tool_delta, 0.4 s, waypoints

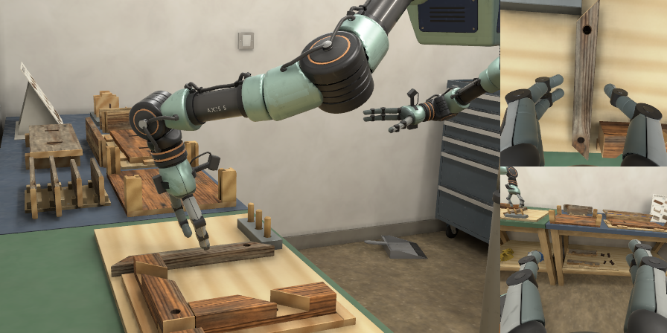R 406 307 1834, -94 16 -31, -34 -14 93, 126, tips 0 -75 146, 12 74 147, -12 74 147. L -92 384 1035, 29 95 11, 35 0 -94, 60, tips 0 40 145, 12 -38 146, -12 -38 146. Base. Camera 1304, 0 24 97, 100 -1 0

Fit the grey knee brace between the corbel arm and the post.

R500500500500500500500 L498501507500500500491t500495500i500505500m500505500 B500500500
